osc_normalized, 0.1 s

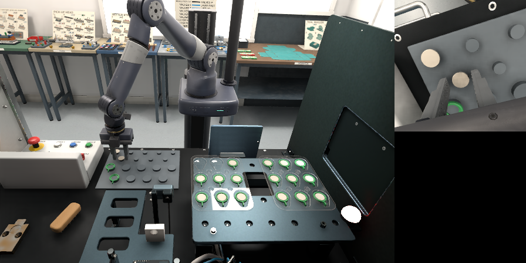R 407 -326 28, 1 0 -100, -1 100 0, 35. Base. Camera 1140 -66 646, -83 4 -56, 3 100 4

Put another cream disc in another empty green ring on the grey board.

[0.002, -0.001, -0.001, 0.003, 0.003, 0.000, 0.59, 0.000, 0.000, 0.000]
